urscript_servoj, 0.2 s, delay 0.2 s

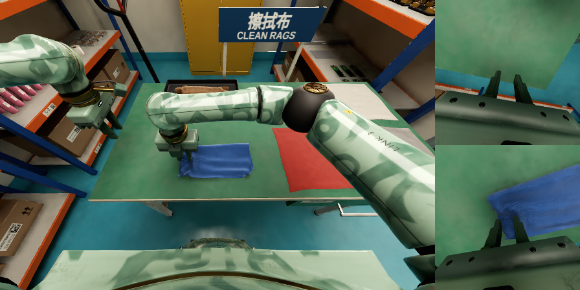R joints 92 -7 -94 84 113 -104 124, 419 112 833, 0 0 -100, 0 -100 0, 25. L joints 127 62 -121 113 125 -93 -14, 468 320 911, 0 0 -100, -100 -2 0, 29. Torso joints 242. Base. Head 0 56. Camera 179 0 1263, 56 0 -83, 0 -100 0
servoj([1.6116, -0.1208, -1.6419, 1.4637, 1.9776, -1.8214, 2.1719]) # right
rq_move(197) # right
servoj([2.2176, 1.0846, -2.1090, 1.9708, 2.1836, -1.6265, -0.2470]) # left
rq_move(188) # left
set_torso([0.242])
set_base([0.000, 0.000, 0.0000])
set_head([0.0005, 0.9794])

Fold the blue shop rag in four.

servoj([1.5828, -0.1019, -1.6567, 1.4752, 1.9421, -1.8014, 2.1549]) # right
set_base([0.000, 0.000, 0.0001])
